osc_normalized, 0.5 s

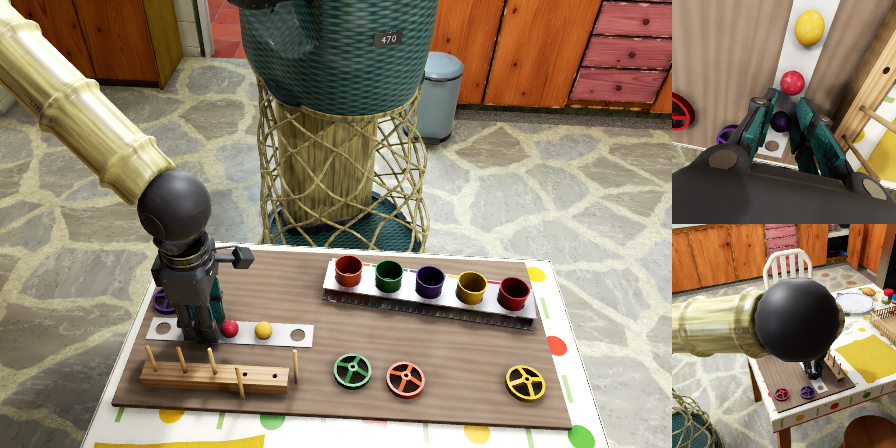R 571 -452 737, 0 0 -100, 91 -40 0, 27. Camera 1096 -445 1401, -68 26 -68, 35 94 2

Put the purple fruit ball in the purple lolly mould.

[0.053, 0.316, 0.297, -0.003, -0.004, -0.031, 0.52]
